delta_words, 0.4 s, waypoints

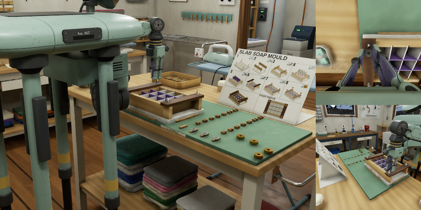R -9 372 1644, 0 100 0, 67 0 -74, 21. Base. Camera 1354, 0 31 95, 100 -1 0

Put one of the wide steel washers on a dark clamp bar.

R right 3 down 2 away 2 tipaway 0 close 8 B500500500
